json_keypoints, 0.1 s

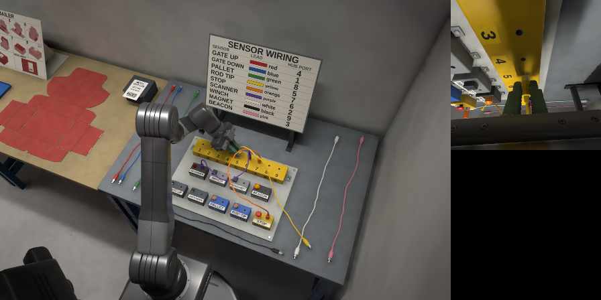R 606 -71 897, -3 -61 -79, 100 -5 0, 13. Base. Camera -119 -367 2116, 49 24 -84, 34 -94 -6
{"arm": {"points": [609.9, 2.0, 992.6, 589.7, -70.0, 897.4, 622.4, -71.7, 897.4]}, "base": [0.0, 0.0, 0.000]}

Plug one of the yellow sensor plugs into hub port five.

{"arm": {"points": [609.7, 0.3, 983.1, 595.6, -70.9, 887.0, 615.5, -72.0, 886.9]}}
